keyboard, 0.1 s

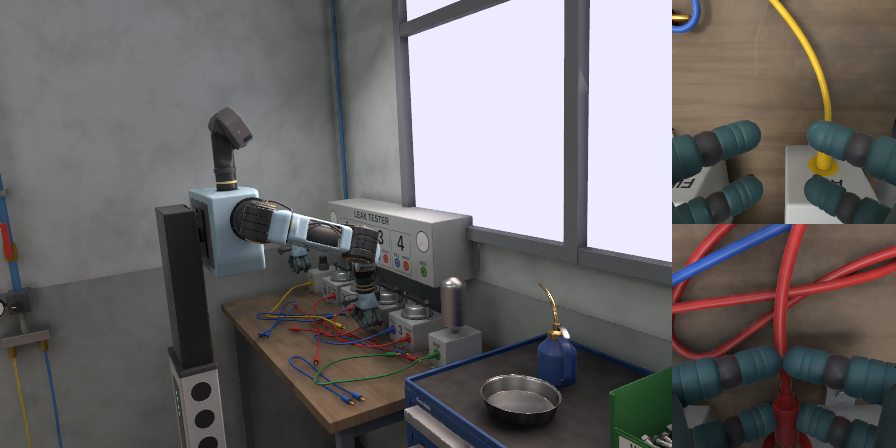R 60 652 1637, 1 100 0, -43 1 90, 0, tips 19 -8 107, 19 7 107, -19 13 106, -19 -10 106. L -194 573 2114, 0 100 0, -44 0 90, 23, tips 19 19 109, 19 -20 109, -19 -20 109, -19 20 109. Base. Camera 674, -1 17 99, 100 7 0

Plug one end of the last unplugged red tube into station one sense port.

R> d3 w1 L> x1
